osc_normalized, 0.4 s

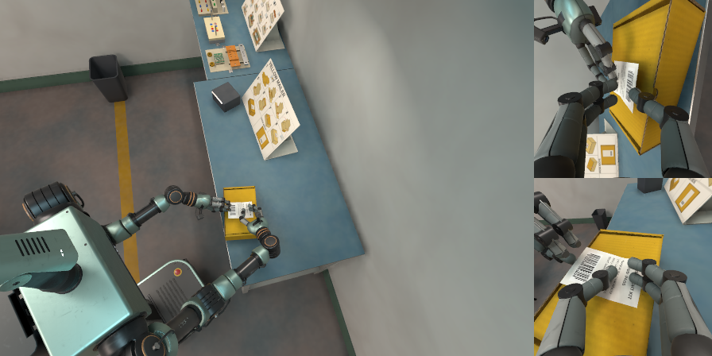R 583 19 898, 17 87 -46, 97 -23 -8, 14, tips 0 -16 146, 12 14 147, -12 16 147. L 511 77 914, 65 -59 -47, -42 23 -88, 14, tips 0 16 145, 12 -15 146, -12 -15 146. Base. Camera 308 -300 2167, 32 28 -91, 78 -62 8

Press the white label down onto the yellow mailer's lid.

[0.000, 0.000, 0.000, 0.000, 0.000, 0.000, 0.54, 0.000, 0.000, 0.000, 0.000, 0.000, 0.000, 0.000, 0.000, 0.000, 0.014, 0.004, -0.009, 0.000, 0.000, 0.000, 0.77, 0.000, 0.000, 0.000, 0.000, 0.000, 0.000, 0.000, 0.000, 0.000, 0.000, 0.000, 0.000]
